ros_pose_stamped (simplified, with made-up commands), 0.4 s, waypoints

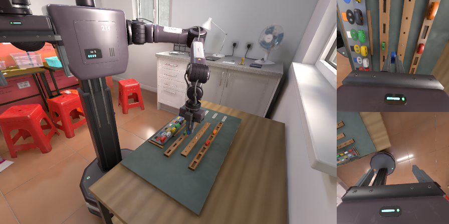R 373 -239 421, 0 0 -100, 0 -100 0, 110. L 466 248 82, 0 0 -100, 97 26 0, 11. Base. Camera 841 -242 536, -64 58 -50, 66 75 3
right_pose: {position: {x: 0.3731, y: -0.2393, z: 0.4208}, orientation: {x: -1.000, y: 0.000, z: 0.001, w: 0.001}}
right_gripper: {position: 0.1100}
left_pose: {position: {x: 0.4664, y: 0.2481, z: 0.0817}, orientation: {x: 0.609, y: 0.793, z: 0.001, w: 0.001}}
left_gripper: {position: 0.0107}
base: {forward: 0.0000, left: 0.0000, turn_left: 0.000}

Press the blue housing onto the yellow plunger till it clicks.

right_pose: {position: {x: 0.3731, y: -0.2390, z: 0.4206}, orientation: {x: -1.000, y: 0.000, z: 0.001, w: 0.000}}
left_pose: {position: {x: 0.3795, y: 0.3223, z: 0.0808}, orientation: {x: 0.608, y: 0.794, z: 0.000, w: 0.001}}
left_gripper: {position: 0.0000}
base: {forward: 0.0001, left: 0.0000, turn_left: 0.000}
